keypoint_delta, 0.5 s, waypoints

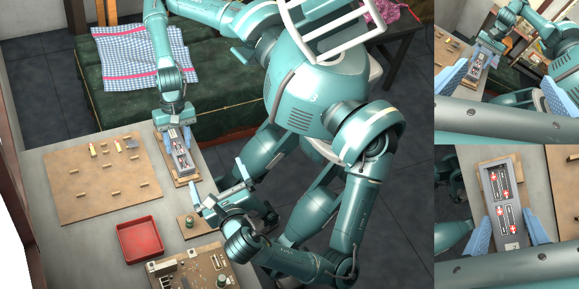R -21 1315 972, 14 93 -34, -93 0 -36, 47. L 74 1111 742, -25 20 95, 86 -40 31, 110. Base. Camera 1358, 5 80 60, 100 -7 0

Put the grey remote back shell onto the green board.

R501508498488501498506501506 B501500500
